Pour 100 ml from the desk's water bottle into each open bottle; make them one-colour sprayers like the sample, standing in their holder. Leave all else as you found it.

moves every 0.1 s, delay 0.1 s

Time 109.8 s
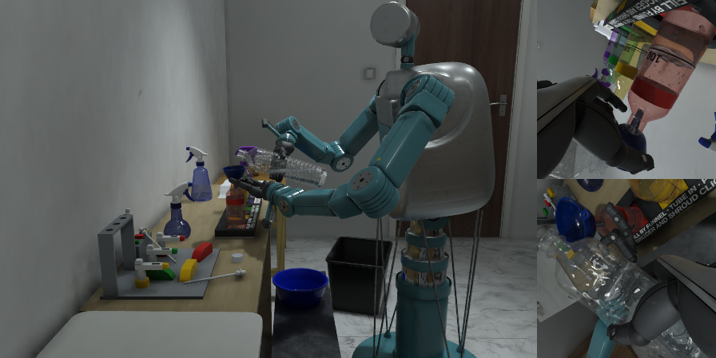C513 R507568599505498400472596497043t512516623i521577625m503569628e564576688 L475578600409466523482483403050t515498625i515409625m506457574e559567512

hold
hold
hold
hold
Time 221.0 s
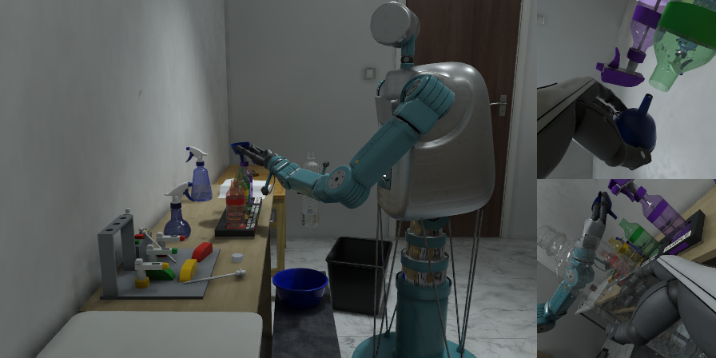C513 R539603672522493403402503478039t515516623i521575625m504566628e614588696 L477560650413453516482500402040t515492625i516418625m506455562e552574555

hold
L501500497501500499500
L501499492505500498500
L501498484510500495500
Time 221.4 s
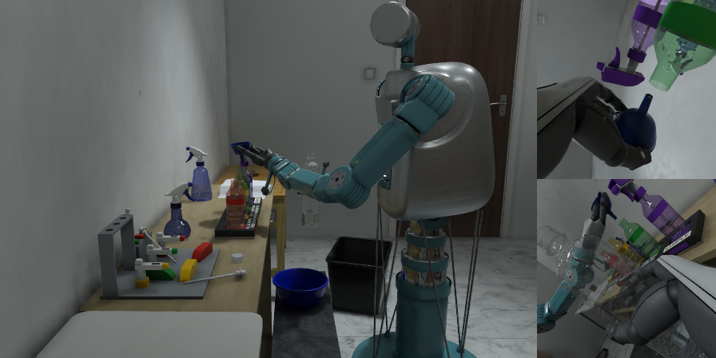C513 R539603672522493403402503478039t515516623i521575625m504566628e614588696 L477559648412454515482503402040t515492625i516418625m506455562e552575554

L502496474516500492500
L502494464522499489500
L502493455527498487500
L502494450531498485500
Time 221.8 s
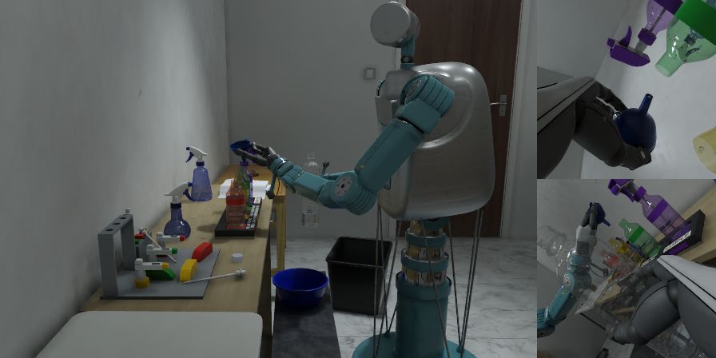C513 R539603672522493403402503478039t515516623i521575625m504566628e614588696 L478558634406465502485535407040t515492625i516418625m506455562e557579547

L503495449532499484500
L503496450533499484500
Rt500524496m501482494 L503498452533498484500
L503501455533498484500e527513491
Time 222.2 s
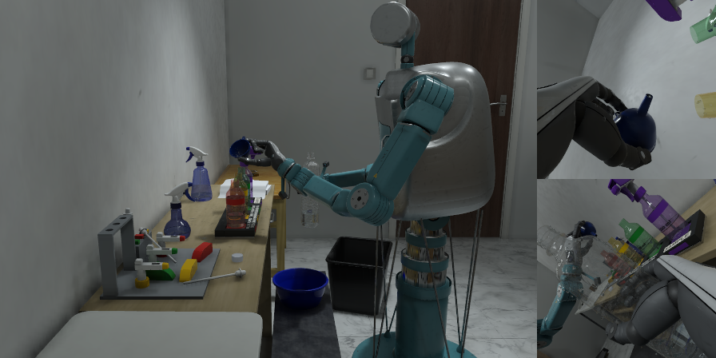C513 R539603672522493403402503478039t514516623i521575625m504566628e614588696 L480557612401489489499575434040t515492625i516418625m506455562e566583539

L502504457532498484500
L502507460532498484500
L503510463533498484500
L503514466533498484500
